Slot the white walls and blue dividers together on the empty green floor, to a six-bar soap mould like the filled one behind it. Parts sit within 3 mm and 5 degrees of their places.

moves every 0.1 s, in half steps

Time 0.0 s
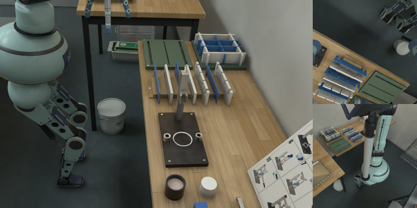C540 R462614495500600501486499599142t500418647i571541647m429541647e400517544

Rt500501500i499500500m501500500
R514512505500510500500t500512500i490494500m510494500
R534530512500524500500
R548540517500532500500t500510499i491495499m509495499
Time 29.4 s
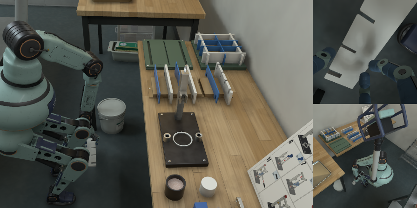C540 R413859572497600499402497480042t500441646i513507647m489506647e427710569

Ri496497500m505498500
Ri496497500m505497500
Ri495497500m505497500
Ri495498500
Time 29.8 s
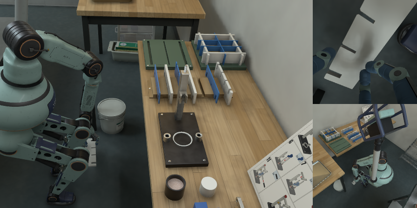C540 R413859572497600499402497480034t500441647i508504647m494504647e427710569

Rt500504500i498499499m502499499
Rt500509500i493497496m507496496
Rt500507500i496498499m503499499
Rt500505500
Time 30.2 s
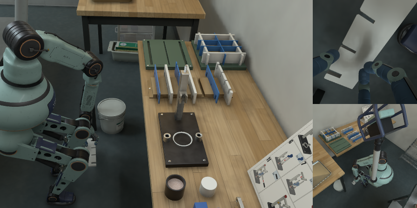C540 R413859572497600499402497480027t500448647i507503647m494502647e427710569

Rt500505500
Rt500505500
Rt500505500m503500499
Rt500505500
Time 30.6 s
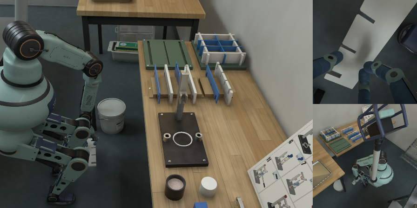C540 R413859572497600499402497480024t500454647i507502648m494502648e427710569

Rt500505500
Rt500505500
Rt500505500
Rt500505500
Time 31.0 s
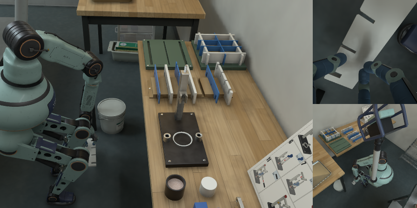C540 R413859572497600499402497480020t500460647i507502648m493502648e427710569

Rt500505500
Rt500505500
Rt500505500
Rt500510500i501502499m499503499
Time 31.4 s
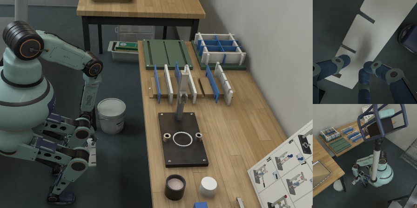C540 R413859572497600499402497480016t500466647i507502648m493502648e427710569

Rt500499500i522514499m479514499
Rt500485500i529518499m467521499
Rt500472500i535520501m460523500
Rt500476499i530517499m471517499
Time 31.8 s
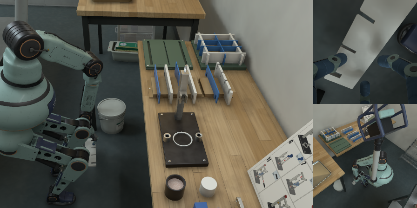C540 R413859572497600499402497480066t500455647i532519648m465520648e427710569

Ri519511499
Rt500495500m493504499
hold
hold
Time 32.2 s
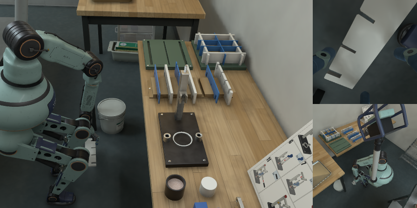C540 R413859572497600499402497480102t500441647i551529647m449530647e427710569

hold
hold
R503504500500504497500
R507508502501506494500
R507512502502506496500
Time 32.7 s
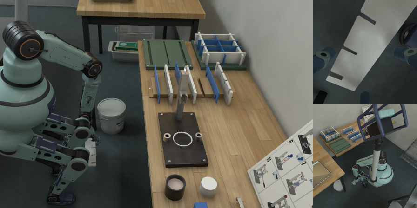C540 R414860573499600500402499483102t500441647i551529647m449530647e427711569

R504518502
R500518500
R500514500
hold
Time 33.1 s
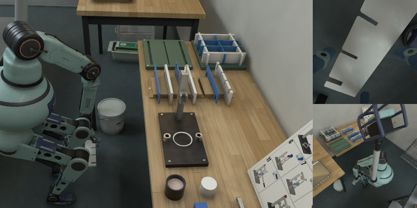C540 R415863573499600500401499484102t500441647i551529647m449530647e425714567

R501502502
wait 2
R499502498
R500504497498498501500
hold
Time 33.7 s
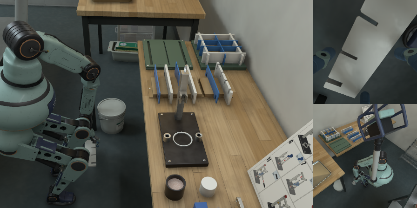C540 R415864573499600500401499483102t500441647i551529647m449530647e425715566

R500502500
hold
hold
hold
Rt500507500i496498500m504498500
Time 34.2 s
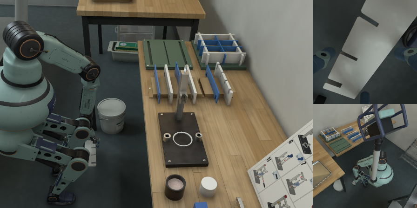C540 R415864572499600500401499483102t500441647i551529647m449530647e424715566

hold
Ri496498500m504497500
Rt500497500i496498500m504497500
Rt500496500i496498500m504497500
Ri496498500m504498500
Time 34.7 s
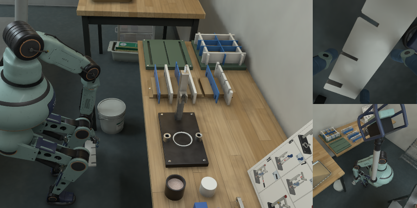C540 R415864572499600500401499483092t500444647i546526647m454526647e424715566

Ri496498500m504498500
Ri496497500m504498500
Ri496497500m504498500
Ri496497500m504497500
Ri496497500m504497500
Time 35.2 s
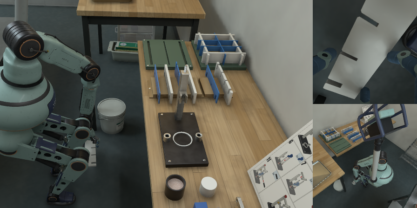C540 R415864572499600499401498483084t500443647i540523647m460524647e424715566

Ri496497500m504497500
Ri496497500m504497500
Ri496497500m504497500
Ri495497500m504497500
Rm505497500
Ri495497500m505497500
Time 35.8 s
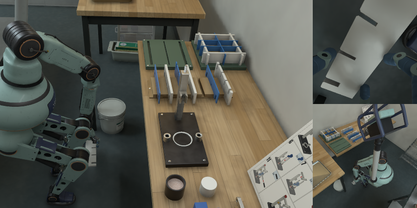C540 R415864572499600499401498483076t500442647i535521647m466520647e424715566

Ri495497500m505497500
Ri495497500m505497500
Ri495496500m505497500
Ri495496500m505496500
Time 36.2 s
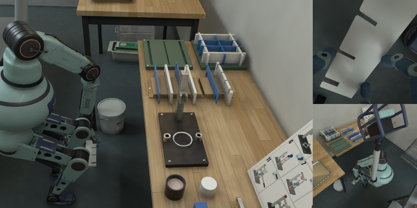C540 R415864572499600499401498483071t500441647i531519647m470518647e424715566

Rm505496500
Ri495495499m505496499
Ri495495499m506496499
Ri494495499m505496499
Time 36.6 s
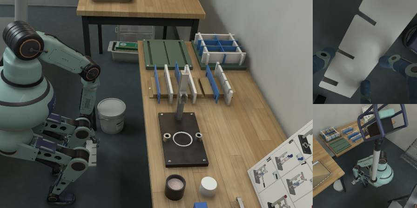C540 R415864572498600499401498483065t500440647i527518647m475516647e424715566

Rm505496499
Rm504496500
Ri495495500m504496500
Rm505495500
R501502502500500500500i495495499m506495499
Ri494494499m506494499
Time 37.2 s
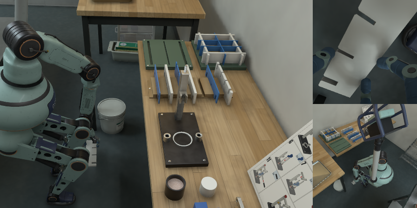C540 R414864573498600499401498483061t500440647i524516648m478515648e425715566

Ri494494499m506494499
Rm506494499
Ri494494499m506493499
Rm507493499
Ri494493499m507493498
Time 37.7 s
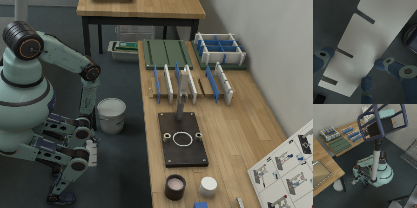C540 R414863573498600499402498483056t500439647i519515648m482514649e424715567

Ri494493499m508492498
Ri494493498m508492498
Ri493493498m507492498
Ri493493498m508491498
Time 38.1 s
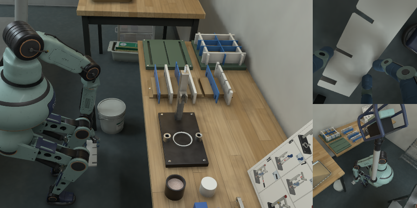C540 R414863573498600499402498483052t500438646i516513648m486513649e425715567

Ri494493498
Ri494493498m508491497
Ri494493498m508490497
Ri495493499m508490497
Ri495493499m508490497
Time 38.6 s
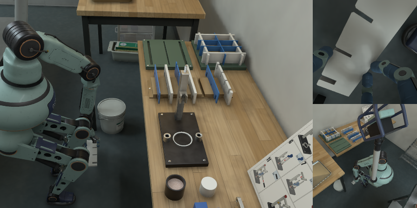C540 R414863573498600499402498483048t500437646i512511648m489512650e425715567

Ri494492498
Ri494492498
Ri493492498
hold
Rm505492497
Rt500511500i493490494m510489493
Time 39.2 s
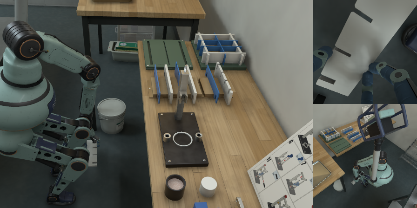C540 R414863573498600499402498483045t500436646i509511649m491511650e424715567

Rt500513500i491489493m512488492
Ri492490494
Rt500510500m509490494
Rt500509500i492492495m510491494
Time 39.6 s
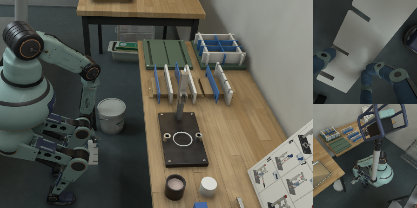C540 R415863573499600499401498483035t500442646i506507646m494506647e424715567

R499504498t500510500i491492494m511491493
R495504496t500512500i490491493m512490492
R492504496
R488504494t500514500i488490492m514489491
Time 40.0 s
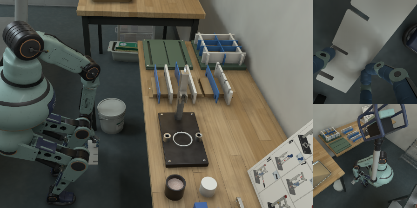C540 R414863573499600500401499483034t500440646i507505646m495505647e424715567

R485502494t500516500i487490492m514489490
R484500492
R484498492
R488496494
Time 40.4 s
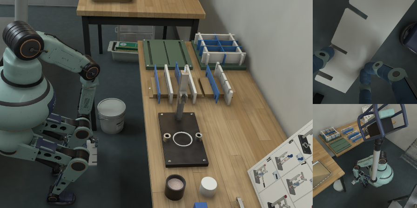C540 R412863572499600500402499483031t500442646i506503646m495502646e424715568

R493494498
R500490500i488496493
R504484502t500502500m514497492
R512480503t500506499i484496493m515497492
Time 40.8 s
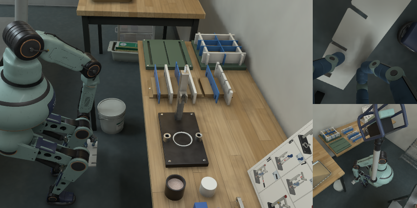C540 R412860572499600500401499483021t500456646i506498645m495497645e425712569

R511482502t500506499
Rt500504501i498504502m502505502
R500498500t500503501
Rt500503501
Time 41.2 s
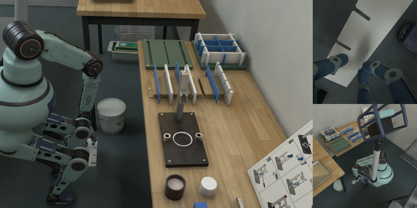C540 R413858572498600500401498483018t500462646i506501648m493501648e427710570

R500500500t500504500
Rt500505500
Rt500505500i497500499m503500498
Rt500505500
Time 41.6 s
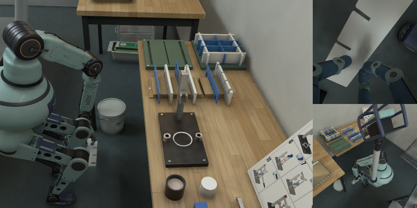C540 R413858572498600500401498483014t500468646i506502648m493502648e427710570

Rt500505500
Rt500505500
Rt500505500
Rt500505500
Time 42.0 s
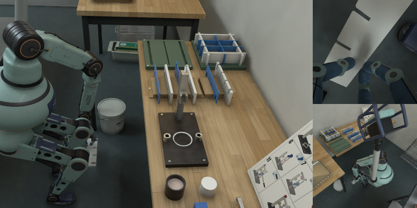C540 R413858572498600500401498483010t500475646i506502648m493502648e427710570

Rt500505500
Rt500505500
Rt500505500
Rt500505500
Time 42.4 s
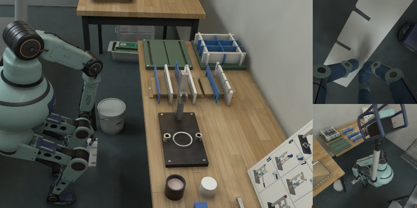C540 R413858572498600500401498483006t500481646i506502648m493502648e427710570

Rt500505500
Rt500505500
Rt500505500
R508502501500504503500t500493500i513509499m487509499
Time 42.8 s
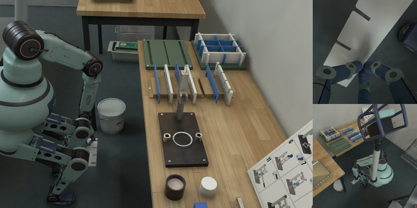C540 R413858572498600500401498483002t500487646i507502648m493502648e427710570

R521508504498512507500t500479500i521514499m479514499
R522508506499514508500t500471500i532519499m471518499
R511504504t500468501i535521500m465521500
Rt500471500i529517500m471517500
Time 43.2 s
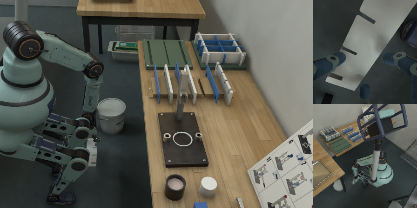C540 R417860573494600499401494490079t500452648i541524648m459523648e429711567

hold
hold
hold
hold
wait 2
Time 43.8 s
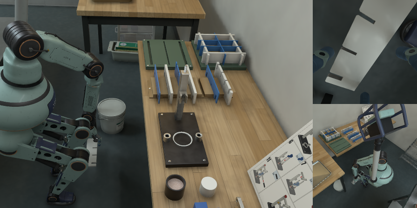C540 R416860573494600499401494490107t500438647i553531647m447531647e429711567

R499508498
R497516500497500500500
R497516500
R500514503
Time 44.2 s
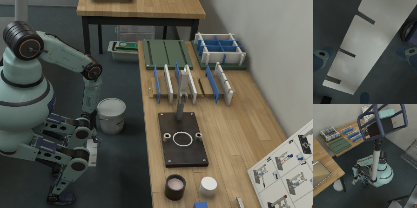C540 R416862573494600498401494490107t500438647i553531647m447531647e427713566

R501512502
R501508502
hold
R500502500
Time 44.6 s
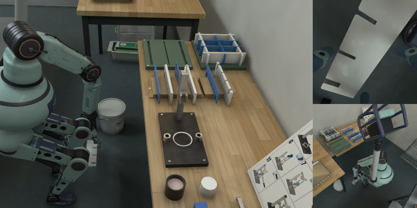C540 R416864573494600498401494490107t500438647i553531647m447531647e425715565

R500502500
hold
hold
R500502500t500507500i497498500m504498500
